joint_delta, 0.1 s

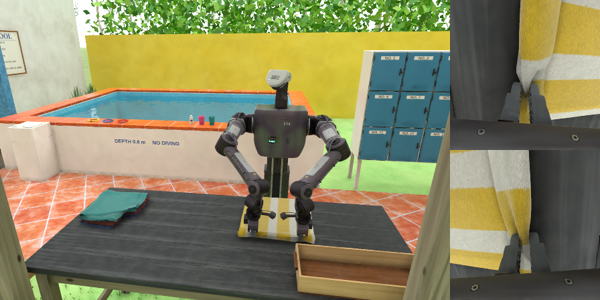R joints 85 10 -118 58 -74 23 48, 508 -109 32, -28 0 -96, 96 0 -28, 11. L joints 86 11 -118 59 -73 23 49, 507 111 32, -28 0 -96, -96 0 28, 10. Torso joints 765. Base. Camera 1750 -44 898, -93 -15 -34, -16 99 -1

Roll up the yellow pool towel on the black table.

R518567530629533408565497 L518566530627533407564498 B500500500
